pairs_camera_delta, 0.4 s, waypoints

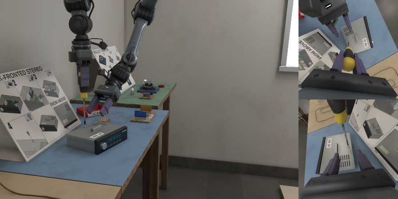R -210 45 1260, -40 73 -55, -87 -13 47, 54. L -244 -63 1175, -1 97 24, 46 22 -86, 30. Base. Camera 1262, 1 -97 -23

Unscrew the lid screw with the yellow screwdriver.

R: position x=+0 y=+0 z=+0 rotation rx=+0.0 ry=-0.1 rz=-0.1 | L: position x=+1 y=+10 z=+3 rotation rx=+0.5 ry=-1.9 rz=-0.3 grip=-30 | base forward=+0 left=+0 turn_left=+0.0
